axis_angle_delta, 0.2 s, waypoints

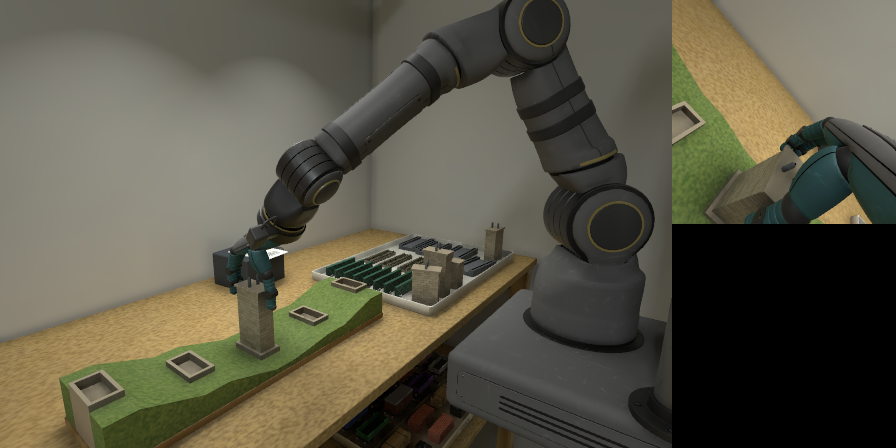R 429 299 948, 5 -3 -100, 100 1 5, 68, tips 13 -1 104, 17 79 105, 3 79 106. Base. Camera -35 639 1181, 64 -73 -23, -75 -66 -1

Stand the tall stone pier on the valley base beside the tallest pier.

position: 0.0 -0.1 2.2; gripper: 6.7; thumb: 0.0 0.1 0.0; index: 0.0 0.0 0.0; middle: 0.0 0.1 0.0
base: 0.0 0.0 0.0
